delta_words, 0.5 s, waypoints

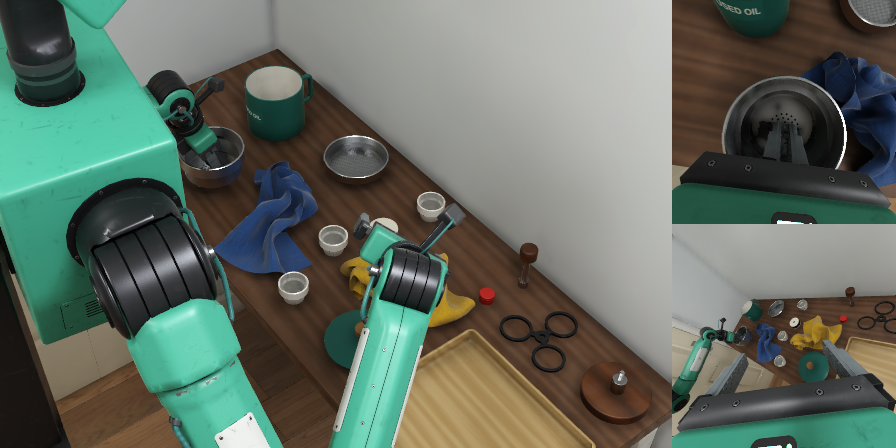R 84 1031 996, 0 54 84, 86 43 -27, 110. L -256 1321 1501, 26 95 20, 60 1 -80, 9. Base. Camera 1386, 0 71 71, 100 1 0

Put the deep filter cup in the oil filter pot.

R right 0 L right 96 up 102 away 92 cw 1 close 9 B500500500
